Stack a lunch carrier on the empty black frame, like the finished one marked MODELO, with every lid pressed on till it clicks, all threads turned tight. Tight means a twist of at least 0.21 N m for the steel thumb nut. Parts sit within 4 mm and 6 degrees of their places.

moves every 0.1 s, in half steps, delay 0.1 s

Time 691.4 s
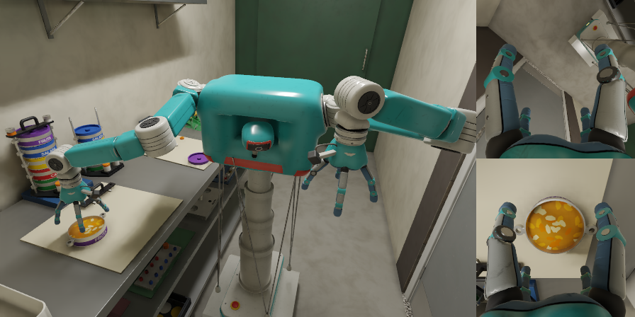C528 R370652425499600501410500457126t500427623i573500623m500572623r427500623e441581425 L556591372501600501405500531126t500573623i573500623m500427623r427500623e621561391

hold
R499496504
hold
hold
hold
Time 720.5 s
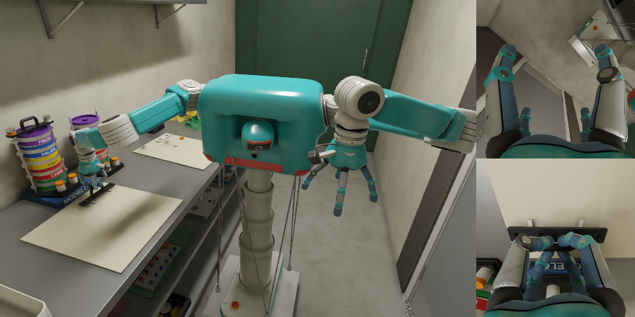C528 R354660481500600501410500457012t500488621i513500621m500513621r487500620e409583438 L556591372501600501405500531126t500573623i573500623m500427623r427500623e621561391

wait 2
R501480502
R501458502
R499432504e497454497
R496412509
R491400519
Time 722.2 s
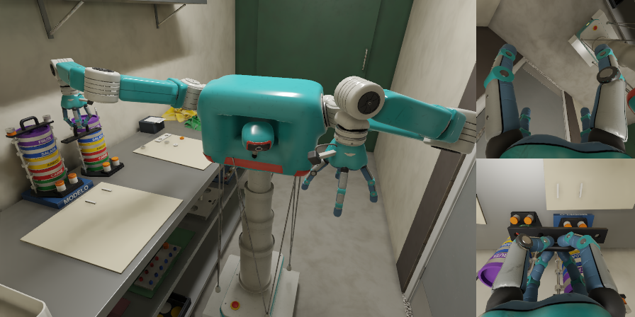C528 R344596501500600501409500458012t500488621i513500621m500513621r487500620e396547454 L556591372501600501405500531126t500573623i573500623m500427623r427500623e621561391

R459448580
R455470590
R453486597
R451494599
R453498597
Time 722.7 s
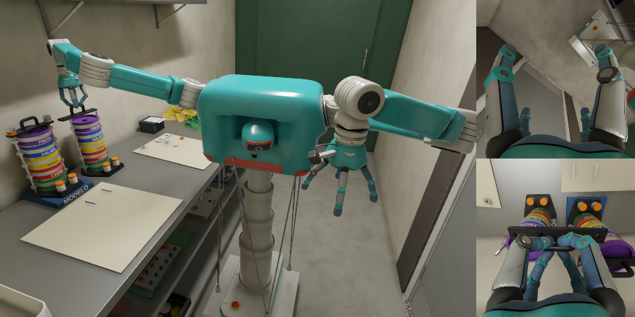C528 R332587524501600501409501459012t500488621i513500621m500513621r487500620e384544478 L556591372501600501405500531126t500573623i573500623m500427623r427500623e621561391

R454498588
R460498578m501464468r534500473
R471498558
R481498537
R492496517
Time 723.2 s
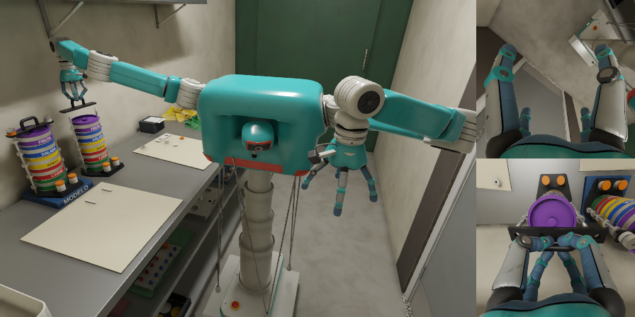C528 R321587545501600501409501459012t500488621i513500621m500513621r487500621e379546502 L556591372501600501405500531126t500573623i573500623m500427623r427500623e621561391

R497496505
hold
hold
R510506497504500501500
R517516493508498500500
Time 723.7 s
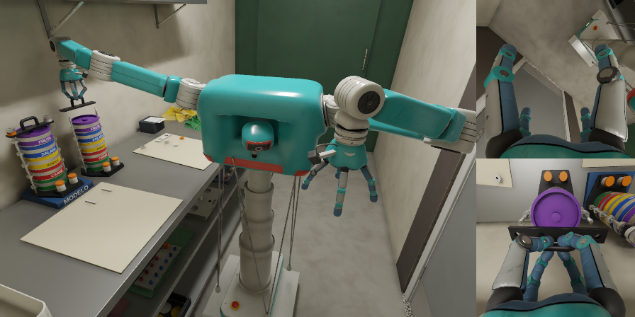C528 R322588546500600502409501459012t500488621i513500621m500513621r487500621e379546501 L556591372501600500405500531126t500573623i573500623m500427623r427500623e621561391

R514518492508498500500
R509518495506500500500
R506516500e501500483
R504516501
R502514499
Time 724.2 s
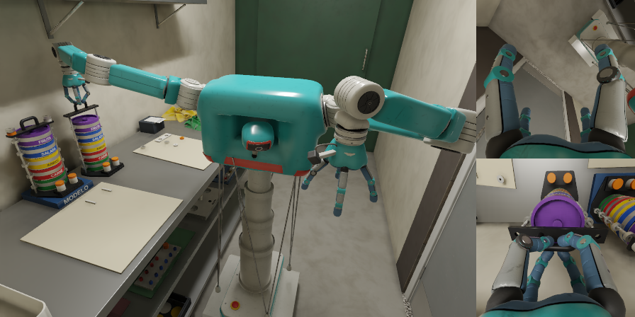C528 R324592544500600507409503459012t500488621i513500621m500513621r487500621e379547493 L556591372501600501405500531126t500573623i573500623m500427623r427500623e621561391

R500512500
R501506502
hold
R501498502
hold
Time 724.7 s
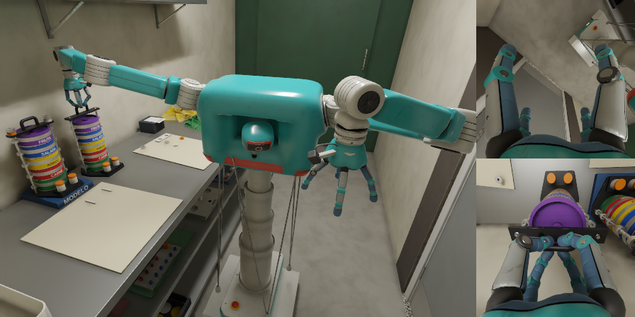C528 R324595544500600507409503459012t500488621i513500621m500513621r487500621e379548493 L556591372501600501405500531126t500573623i573500623m500427623r427500623e621561391

R501500502
R501510502
R500520500t500520486i471500478m501471478r527500480
R500522500t500507496i488500494m500489494r511500495
R500516500t500499500i501500500m500501500r499500500
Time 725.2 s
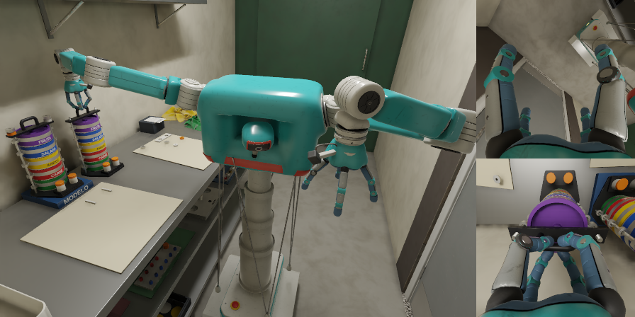C528 R324599544500600507409503459013t500487621i513500621m500514621r487500621e378550492 L556591372501600501405500531126t500573623i573500623m500427623r427500623e621561391

R501506502t500498500i502500500m500502500r498500500
R501498502t500498500i502500500m500502500r498500500
R501490502t500497500i503500500m500503500r497500500
R501480502t500490501i510500501m500510501r490500501
R503464503t500488501i512500501m500512501r488500501
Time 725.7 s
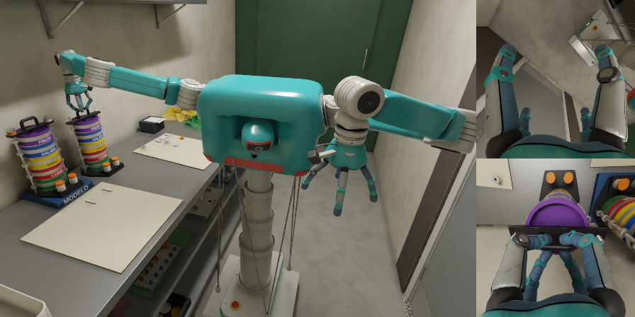C528 R324598544500600507409503459024t500481622i518500622m500519622r482500622e378549493 L556591372501600501405500531126t500573623i573500623m500427623r427500623e621561391

R508454506t500491501i509500501m500509501r491500501
R517464516t500497501m500504501r496500501
R529478529i501500500m500501500
R547490547
R563496561e504486505
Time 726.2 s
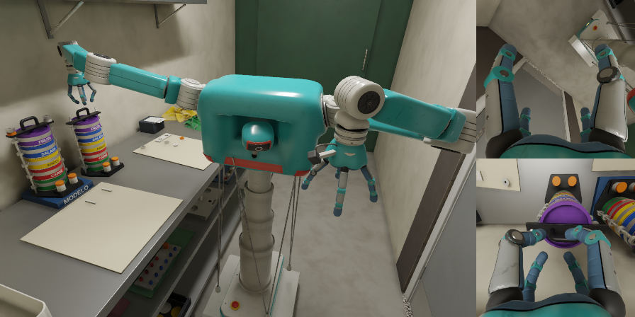C528 R332591552500600507409503459040t500474623i527500623m500527623r473500623e379546493 L556591372501600501405500531126t500573623i573500623m500427623r427500623e621561391

R574498570
R580498575502500499500
R580504575
R577510574
R575520574
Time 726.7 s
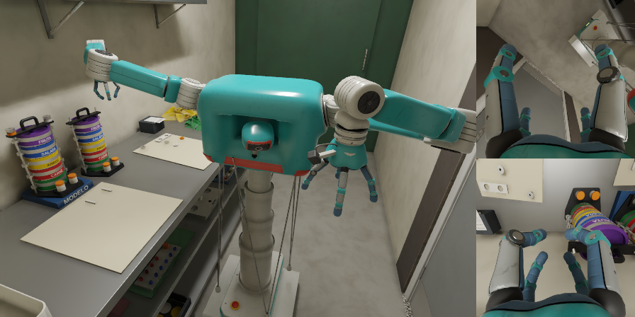C528 R352592569500600507409503459040t500474623i527500623m500527623r473500623e379544499 L556591372501600501405500531126t500573623i573500623m500427623r427500623e621561391

R575532572
R572544569498500499500
R566554562
R563564559498498501500
R560568558
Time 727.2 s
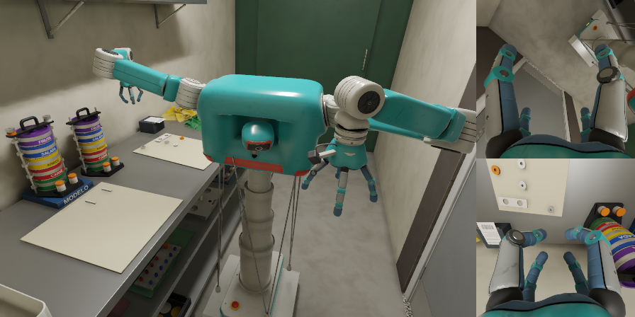C528 R373607588500600505409502458040t500474623i527500623m500527623r473500623e379546512 L556591372501600501405500531126t500573623i573500623m500427623r427500623e621561391

R558570556
R558570556498500499500
R560570556
R560570556
R560570556498500501500
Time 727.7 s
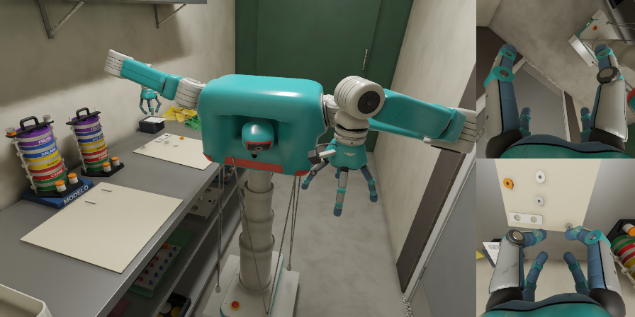C528 R387625602501600503410502457040t500474623i527500623m500527623r473500623e383550531 L556591372501600501405500531126t500573623i573500623m500427623r427500623e621561391

R558570556
R558572556
R560570556500500500500
R559570554498500501500
R557568554
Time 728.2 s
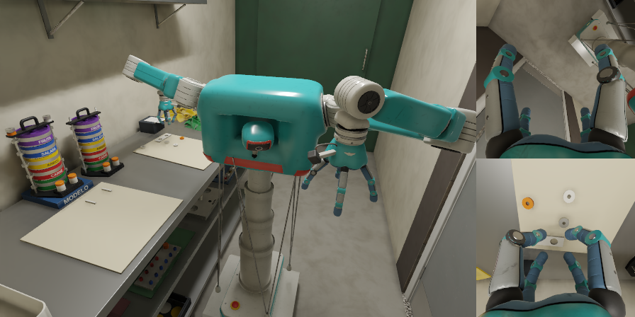C528 R405647618500600501410501457040t500474623i527500623m500527623r473500623e393560552 L556591372501600501405500531126t500573623i573500623m500427623r427500623e621561391

R552564552498498499500
R546556545
R534540532500500500500
R523524521
R511510509
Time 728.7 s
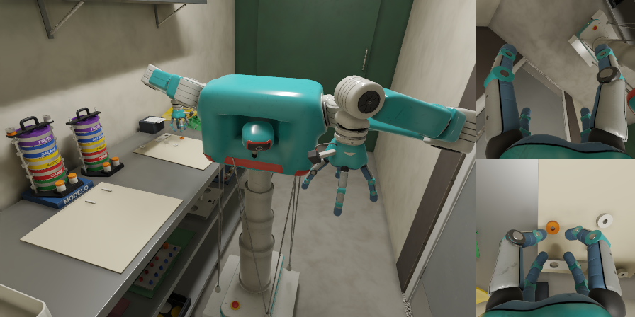C528 R415659627501600500410501456040t500474623i527500623m500527623r473500623e405570564 L556591372501600501405500531126t500573623i573500623m500427623r427500623e621561391

R503502503
hold
hold
R500512500
R500526500
R500538500
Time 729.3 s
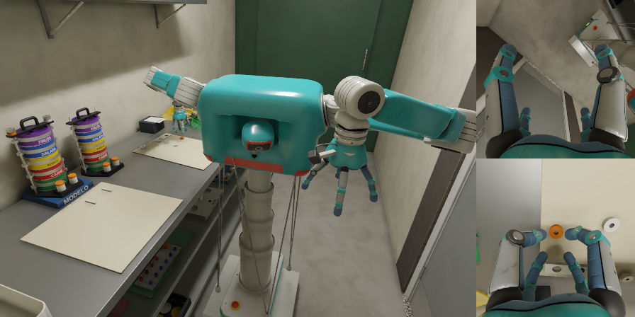C528 R415662627501600500410501456040t500474623i527500623m500527623r473500623e406573565 L556591372501600501405500531126t500573623i573500623m500427623r427500623e621561391

R500544500
R500538500
R500526500
R498512501
hold
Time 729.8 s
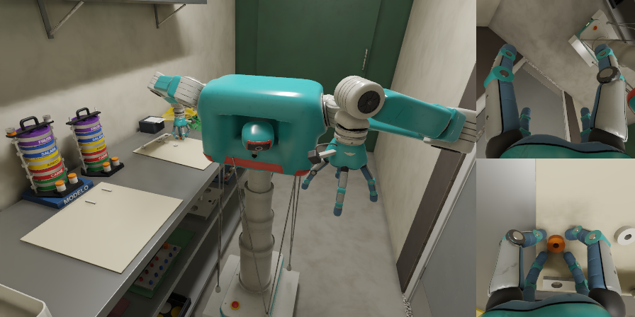C528 R415671627501600500410501456040t500474623i527500623m500527623r474500623e409578566 L556591372501600501405500531126t500573623i573500623m500427623r427500623e621561391

R500498500
Rt500504500i496500500m500496500r504500500
Rt500512500i488500500m500488500r512500500
Rt500512500r512500500
Rt500506500
Rt500506497i491500496m500490496r510500496
Rt500512493i483500490m500482490r517500490
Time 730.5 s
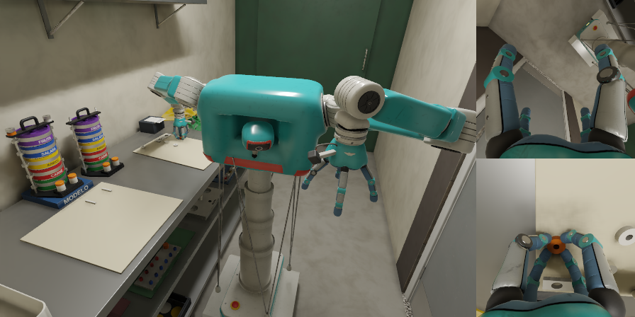C528 R415671627501600500410501456023t500483624i518500624m500519624r482500624e409578566 L556591372501600501405500531126t500573623i573500623m500427623r427500623e621561391

Rt500517490i477500485m500476485r523500485
hold
Rt500515491i479500487m500478487r521500487
Ri479500488
hold
